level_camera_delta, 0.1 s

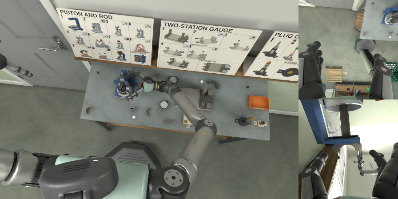R -115 1131 424, -99 -2 13, -13 0 -99, 107, tips 0 -63 145, 23 102 129, 0 62 147, -23 103 129. L -580 798 343, 0 100 0, 99 0 -12, 126, tips 0 76 145, 23 -74 147, 0 -74 147, -23 -74 147. Base. Camera 1307, 0 96 27, 100 0 0

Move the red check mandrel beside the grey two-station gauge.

R514500498500500500501t500500500i500500500m500500500r500500500 L500500500500500500500 B500500500
